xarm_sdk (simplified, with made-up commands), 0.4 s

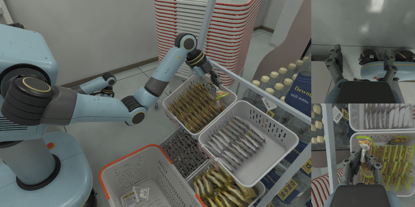R 756 -322 662, 43 -44 -79, -88 -3 -47, 4. L 421 241 264, -32 0 -95, 0 -100 0, 104. Camera 199 -746 1149, 40 64 -65, 85 -53 0
right.set_servo_cartesian([755.8, -322.0, 661.7, -149.3, -23.8, -101.8])
right.set_gripper_position(29)
left.set_servo_cartesian([420.9, 241.0, 263.6, -179.9, 19.0, -0.1])
left.set_gripper_position(850)

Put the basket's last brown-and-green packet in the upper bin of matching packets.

right.set_servo_cartesian([787.7, -322.0, 609.2, -149.3, -22.2, -102.3])
right.set_gripper_position(37)
left.set_servo_cartesian([420.9, 241.0, 263.7, -179.9, 19.0, -0.1])
